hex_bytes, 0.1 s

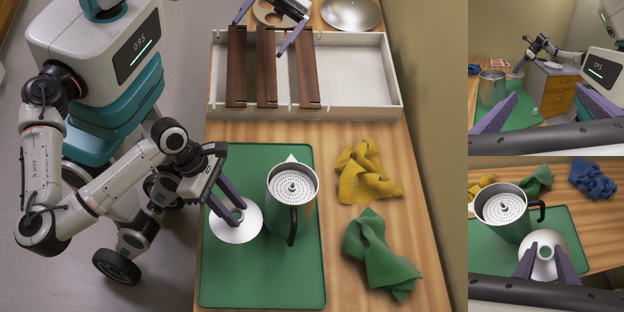R 10 983 555, 51 83 -20, -36 0 -93, 37. L 66 857 1001, -53 18 -83, -82 -34 46, 128. Camera 1146, 0 81 59, 100 0 0

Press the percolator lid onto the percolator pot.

8CF7A37538198057E4CA0800800800800800800000
